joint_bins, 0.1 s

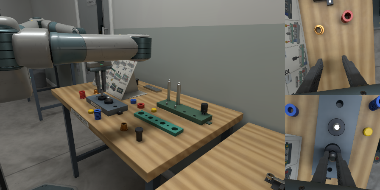R joints 89 13 -90 113 -92 90 7, 472 37 84, 0 0 -100, -100 -6 0, 20. L joints 117 62 -117 127 98 -81 -25, 472 329 133, 0 0 -100, -100 -6 0, 52. Torso joints 659. Base. Camera 81 -902 399, 55 76 -33, 81 -59 0

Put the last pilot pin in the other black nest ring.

127 128 127 128 126 127 128 0 128 128 128 128 128 128 128 103 128 128 128 128
